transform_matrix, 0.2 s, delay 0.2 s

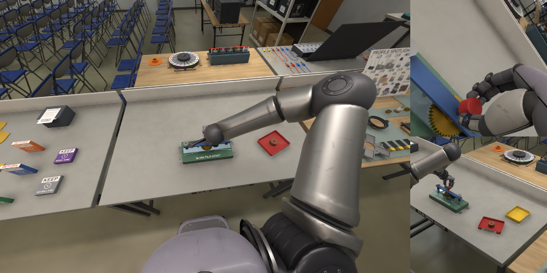R 474 -67 914, 0 0 -100, 100 0 0, 16, tips 13 25 105, 20 54 105, 5 54 105, -8 36 47. Base. Head -8 55. Camera 122 -11 1451, 57 -8 -82, -14 -99 0
matrix: 0.001 1.000 -0.002 0.474 1.000 -0.001 0.002 -0.067 0.002 -0.002 -1.000 0.914; gripper: 0.016; thumb: 0.013 0.025 0.105; index: 0.020 0.054 0.105; middle: 0.005 0.054 0.105; ring: -0.008 0.036 0.047
base: 0.000 0.000 0.000
head: -0.138 0.960

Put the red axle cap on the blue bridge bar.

matrix: 0.002 1.000 -0.002 0.474 1.000 -0.002 0.002 -0.067 0.002 -0.002 -1.000 0.907; gripper: 0.002; thumb: 0.013 0.037 0.101; index: 0.019 0.050 0.104; middle: 0.005 0.047 0.103
head: -0.137 0.958
